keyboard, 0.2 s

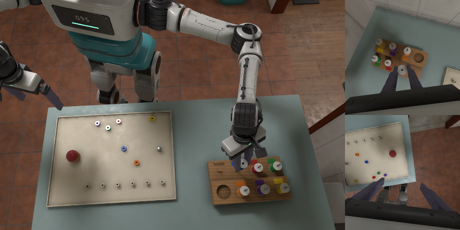R -443 787 378, 0 100 0, -97 0 25, 128. L 233 877 187, 17 94 -29, -86 0 -51, 31. Base. Camera 1030, 0 92 38, 100 0 0

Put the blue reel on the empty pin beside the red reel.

L> d8 f5 x4
